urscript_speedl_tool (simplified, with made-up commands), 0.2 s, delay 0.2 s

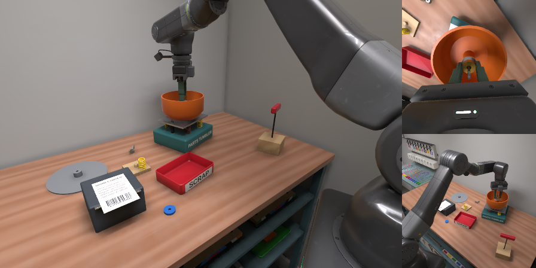R -70 216 811, 0 100 0, 11 0 99, 30. Base. Camera 402, 0 42 91, 100 0 0

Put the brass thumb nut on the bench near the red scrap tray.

speedl(in_tool([0.000, 0.000, 0.000, -0.01, 0.00, -2.03]), a=5)
rq_move(255)
set_base([0.000, 0.000, 0.00])
